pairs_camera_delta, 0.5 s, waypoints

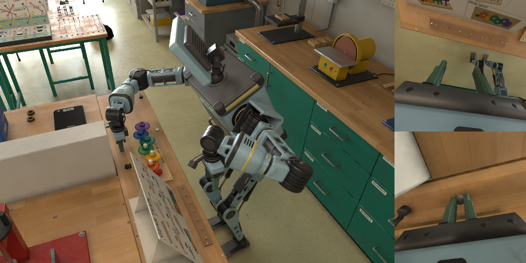R -386 84 1712, 1 79 61, -36 -57 74, 16. L 54 187 1278, 1 79 62, -36 -57 74, 60. Base. Camera 1131, -1 -79 -62

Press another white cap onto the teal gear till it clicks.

R: position x=+34 y=-66 z=-57 rotation rx=+0.1 ry=+0.1 rz=-0.1 grip=-9
